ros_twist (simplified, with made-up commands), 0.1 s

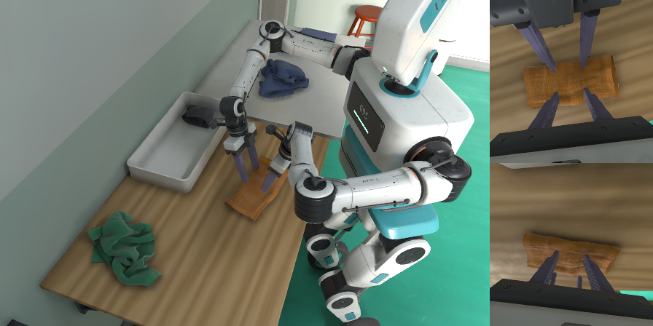R 417 -144 840, -23 19 -96, -65 -76 0, 62. L 358 -91 840, 22 -20 -96, -65 -76 1, 62. Base. Camera 623 746 1788, -15 -70 -70, -98 18 3

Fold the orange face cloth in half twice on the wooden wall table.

right_twist: {linear: {x: 0.000, y: 0.000, z: 0.000}, angular: {x: -0.01, y: 0.04, z: 0.01}}
right_gripper: {position: 0.062}
left_twist: {linear: {x: 0.001, y: -0.002, z: -0.004}, angular: {x: 0.00, y: 0.00, z: 0.00}}
left_gripper: {position: 0.062}
cmd_vel: {linear: {x: 0.000, y: 0.000}, angular: {z: 0.00}}
